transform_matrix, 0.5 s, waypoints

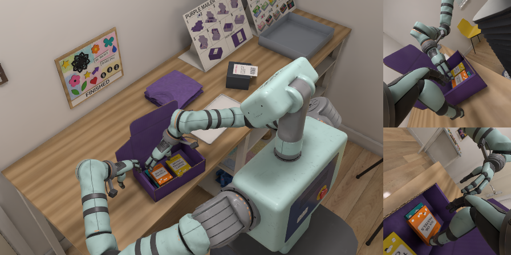R 455 83 895, 17 -3 -99, 15 99 0, 68, tips 13 -1 105, 17 80 106, 3 80 105. L 459 211 931, 2 -18 -98, -7 98 -18, 64, tips 12 -1 104, 18 -77 106, 3 -77 106. Base. Camera -201 601 1974, 47 -49 -73, -72 -69 0
right matrix: -0.974 0.147 0.170 0.455 0.145 0.989 -0.026 0.083 -0.171 -0.001 -0.985 0.895; gripper: 0.068; thumb: 0.013 -0.001 0.105; index: 0.017 0.080 0.106; middle: 0.003 0.080 0.105
left matrix: -0.998 -0.066 0.016 0.459 -0.068 0.982 -0.177 0.211 -0.004 -0.177 -0.984 0.931; gripper: 0.064; thumb: 0.012 -0.001 0.104; index: 0.018 -0.077 0.106; middle: 0.003 -0.077 0.106
base: 0.000 0.000 0.000

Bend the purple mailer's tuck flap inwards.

right matrix: -0.977 0.167 0.133 0.441 0.180 0.979 0.093 0.064 -0.114 0.115 -0.987 0.931; gripper: 0.074; thumb: 0.013 -0.004 0.104; index: 0.018 0.082 0.105; middle: 0.003 0.083 0.105
left matrix: -0.998 -0.066 0.016 0.459 -0.068 0.982 -0.176 0.211 -0.004 -0.177 -0.984 0.931
